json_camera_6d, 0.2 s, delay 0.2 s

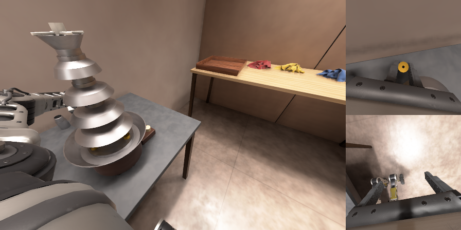R 445 138 169, 0 79 61, 85 32 -41, 110. L -555 -26 743, -33 27 91, 86 -31 40, 26. Base. Head 31 38. Camera 466, 0 -79 -61
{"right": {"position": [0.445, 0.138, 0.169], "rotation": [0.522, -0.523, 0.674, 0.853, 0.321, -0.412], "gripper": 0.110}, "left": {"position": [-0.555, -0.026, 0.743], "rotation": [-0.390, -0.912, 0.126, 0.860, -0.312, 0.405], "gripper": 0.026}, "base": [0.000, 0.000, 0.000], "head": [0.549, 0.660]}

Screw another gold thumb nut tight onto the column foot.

{"right": {"position": [0.445, 0.138, 0.169], "rotation": [0.522, -0.524, 0.673, 0.853, 0.321, -0.411], "gripper": 0.110}, "left": {"position": [-0.519, -0.079, 0.694], "rotation": [-0.327, -0.933, 0.152, 0.903, -0.261, 0.340], "gripper": 0.000}, "base": [0.000, 0.000, 0.000], "head": [0.548, 0.660]}
